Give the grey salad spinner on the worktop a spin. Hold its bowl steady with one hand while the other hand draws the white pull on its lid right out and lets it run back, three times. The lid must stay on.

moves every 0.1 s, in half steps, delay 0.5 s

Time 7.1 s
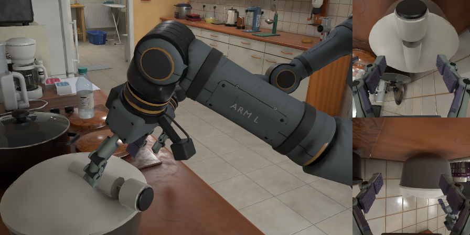C522 R478601455455549425586500449097e584562496 L478567370461587531447507415088e574550343

L504498502500502500460
L504498502500502500460
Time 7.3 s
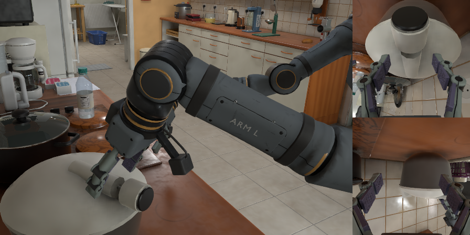C522 R478601455455549425586500449097e584562496 L477574370461587531447506415075e575552343

L504496502500500500460
L504496500500500500460
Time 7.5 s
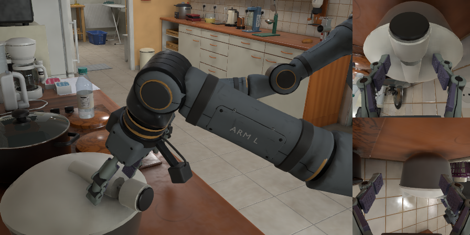C522 R478601455455549425586500449097e585562496 L477576370461587531447506415075e576553344

L504496500500500500460
L504498500500500500460
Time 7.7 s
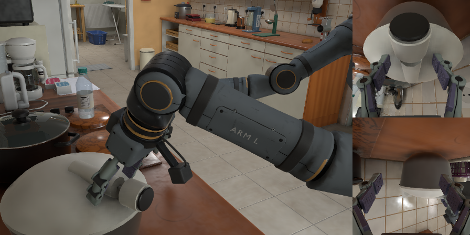C522 R478601455455549425586500449097e585562496 L477576370461587531447506415075e576553344

L504498502499500502462
hold
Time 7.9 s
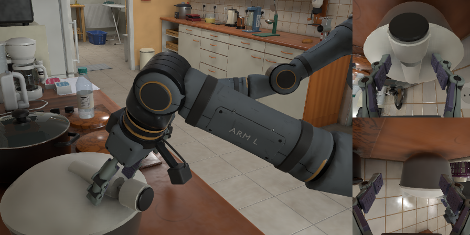C522 R478601455455549425586500449097e585562496 L477576370461587531446506416072e576553344

hold
hold
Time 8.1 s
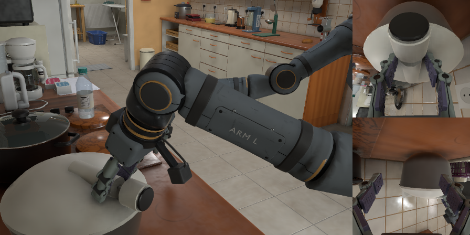C522 R478601455455549425586500449097e585562496 L477576370461587531446506416042e576553344

L507494517498492499500
L509490536498486499500
